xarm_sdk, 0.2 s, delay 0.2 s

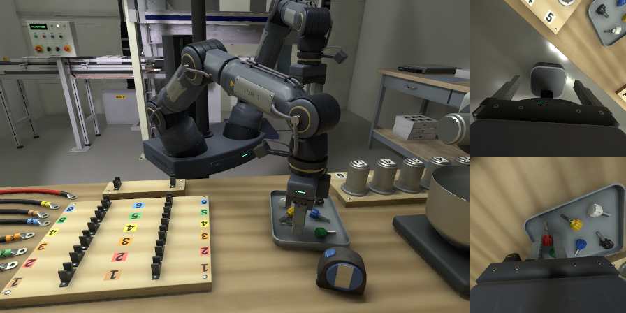R 657 -236 884, 0 0 -100, -48 88 0, 20. L 444 39 1035, 0 0 -100, 0 -100 0, 110. Camera 914 -628 1231, -69 59 -41, 65 76 1
right.set_servo_cartesian([657.0, -236.4, 883.8, 179.8, -0.1, -151.2])
right.set_gripper_position(157)
left.set_servo_cartesian([444.0, 38.6, 1035.2, -179.9, 0.1, 0.0])
left.set_gripper_position(850)

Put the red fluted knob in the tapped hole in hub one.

right.set_servo_cartesian([617.6, -231.7, 914.1, 179.8, -0.1, -132.6])
right.set_gripper_position(0)
left.set_servo_cartesian([443.8, 38.5, 1035.2, -180.0, 0.0, 0.0])
